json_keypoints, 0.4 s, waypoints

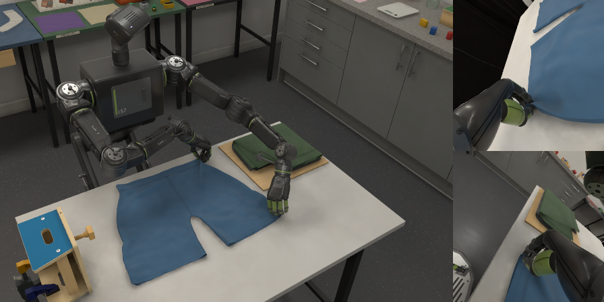R 274 204 23, -1 -2 -100, 7 100 -2, 0, tips 17 46 121, 21 59 126, 4 56 125, -13 52 122, -28 54 109. L 685 287 21, 17 7 -98, -54 84 -3, 0, tips 17 -44 122, 21 -58 126, 4 -55 125, -12 -51 122, -27 -53 109. Base. Camera 1635 -645 1315, -64 46 -62, 56 83 5
{"right": {"points": [275.8, 206.7, 142.9, 273.6, 193.8, 23.2, 275.0, 213.7, 22.7], "thumb": [17.2, 45.8, 121.2], "index": [21.4, 59.2, 126.0], "middle": [4.0, 55.9, 124.7], "ring": [-12.5, 52.2, 122.1], "little": [-27.8, 54.0, 109.2]}, "left": {"points": [663.9, 279.1, 138.5, 679.2, 295.9, 20.3, 690.0, 279.0, 20.9], "thumb": [17.2, -43.7, 121.7], "index": [21.4, -57.9, 125.7], "middle": [4.2, -54.9, 124.5], "ring": [-12.1, -51.0, 121.8], "little": [-27.2, -52.8, 109.0]}, "base": [0.0, 0.0, 0.000]}

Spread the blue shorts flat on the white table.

{"right": {"points": [273.2, 197.1, 155.9, 272.7, 190.2, 35.7, 274.0, 210.1, 36.2], "thumb": [19.0, 66.0, 110.8], "index": [19.5, 40.5, 118.1], "middle": [5.0, 48.1, 120.8], "ring": [-12.5, 51.8, 122.0], "little": [-27.7, 54.0, 109.2]}, "left": {"points": [663.5, 269.3, 163.1, 678.9, 286.0, 44.9, 689.7, 269.2, 45.6], "thumb": [19.2, -66.7, 110.7], "index": [19.9, -40.0, 118.4], "middle": [4.2, -48.0, 121.6], "ring": [-12.1, -51.6, 121.8], "little": [-27.1, -52.7, 109.0]}, "base": [-0.3, 0.0, 0.000]}
